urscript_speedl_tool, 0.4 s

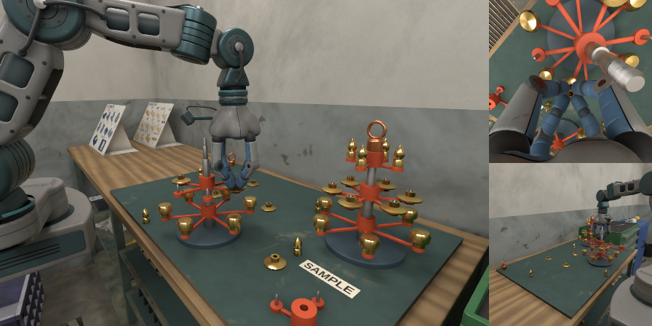R -21 187 551, 1 100 0, 72 -1 70, 11, tips 0 -15 157, 15 0 157, 0 15 157, -14 0 157. Base. Camera 339, 0 26 96, 100 1 0

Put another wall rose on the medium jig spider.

speedl(in_tool([0.000, 0.000, 0.002, 0.00, 0.00, 0.00]), a=5)
rq_move(230)
set_thumb([0.000, -0.029, 0.011])
set_index([0.038, 0.003, 0.015])
set_middle([-0.003, 0.036, 0.016])
set_ring([-0.039, 0.003, 0.018])
set_base([0.000, 0.000, 0.000])
